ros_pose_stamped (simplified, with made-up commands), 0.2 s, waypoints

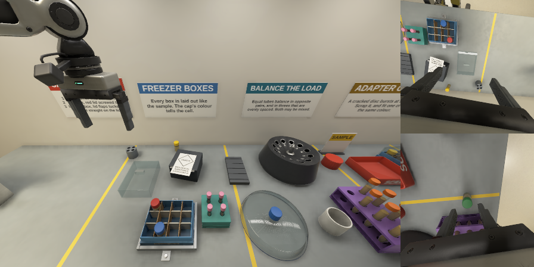R 399 -617 94, -2 8 -100, -96 -26 0, 49. L 401 287 312, 0 0 -100, 0 100 0, 110. Base. Camera 128 11 480, 83 10 -55, 12 -99 0
right_pose: {position: {x: 0.3994, y: -0.6172, z: 0.0940}, orientation: {x: -0.794, y: 0.606, z: 0.032, w: 0.026}}
right_gripper: {position: 0.0486}
left_pose: {position: {x: 0.4012, y: 0.2868, z: 0.3117}, orientation: {x: 0.000, y: 1.000, z: -0.001, w: 0.001}}
left_gripper: {position: 0.1100}
base: {forward: 0.0000, left: 0.0000, turn_left: 0.000}

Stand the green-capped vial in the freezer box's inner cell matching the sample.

right_pose: {position: {x: 0.3994, y: -0.6177, z: 0.0790}, orientation: {x: -0.794, y: 0.606, z: 0.032, w: 0.026}}
